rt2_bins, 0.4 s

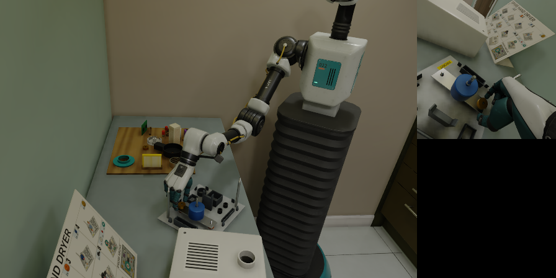R 625 -293 38, 0 1 -100, 100 -3 0, 23, tips 15 20 124, 15 73 125, 6 44 74, -10 40 66, -21 39 59. Base. Camera 1354 148 761, -79 -39 -48, -48 88 8

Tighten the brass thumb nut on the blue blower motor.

0 128 130 128 128 128 128 194 128 128 128 128 128 128 128 128 128 128 128 128 128 128 128 128 128 128
